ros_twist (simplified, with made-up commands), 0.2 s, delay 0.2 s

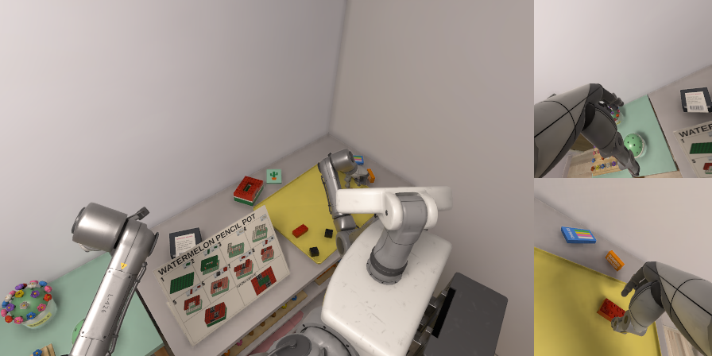R 373 -669 866, 0 1 -100, -45 -89 -1, 28, tips 14 20 134, 16 81 136, 7 47 80, -11 43 71. L 607 296 1238, 0 0 -100, -100 0 0, 104, tips 9 10 133, 25 -112 135, 6 -113 135, -11 -113 131. Base. Camera 17 417 1913, 46 -57 -68, -79 -62 -1

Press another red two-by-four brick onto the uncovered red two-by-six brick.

right_twist: {linear: {x: -0.004, y: 0.000, z: -0.004}, angular: {x: 0.00, y: 0.00, z: 0.00}}
right_gripper: {position: 0.028}
right_thumb: {thumb_x: 0.000, thumb_y: 0.000, thumb_z: 0.000}
right_index: {index_x: 0.000, index_y: 0.000, index_z: 0.000}
right_middle: {middle_x: 0.000, middle_y: 0.000, middle_z: 0.000}
right_ring: {ring_x: 0.000, ring_y: 0.000, ring_z: 0.000}
left_twist: {linear: {x: 0.000, y: 0.000, z: 0.000}, angular: {x: 0.00, y: 0.00, z: 0.00}}
left_gripper: {position: 0.104}
left_thumb: {thumb_x: 0.000, thumb_y: 0.000, thumb_z: 0.000}
left_index: {index_x: 0.000, index_y: 0.000, index_z: 0.000}
left_middle: {middle_x: 0.000, middle_y: 0.000, middle_z: 0.000}
left_ring: {ring_x: 0.000, ring_y: 0.000, ring_z: 0.000}
cmd_vel: {linear: {x: 0.000, y: 0.000}, angular: {z: 0.00}}
